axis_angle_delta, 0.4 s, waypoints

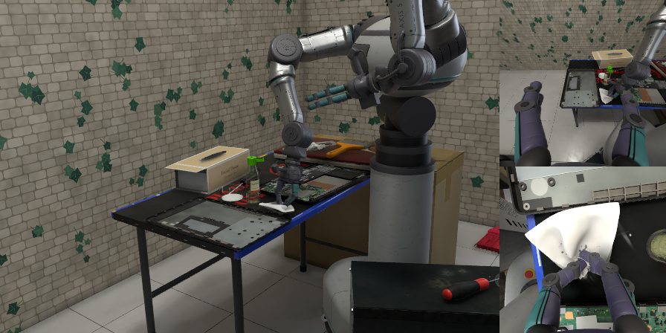R 294 -4 11, 25 23 -94, 69 -73 0, 0, tips 0 -1 94, 8 2 99, -8 12 94. L 252 232 298, 67 -64 -38, -72 -69 -9, 83, tips 0 50 96, 8 -49 97, -8 -49 97. Camera 495 1155 448, -10 -96 -28, -99 11 -4

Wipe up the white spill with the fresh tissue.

right position: -0.7 -0.7 -0.1; rotation: 0.67 0.73 0.14 0.3; thumb: 0.0 1.6 -1.1; index: 0.0 -2.1 -1.3; middle: 0.0 -0.6 -0.1
left position: 0.0 0.0 0.0
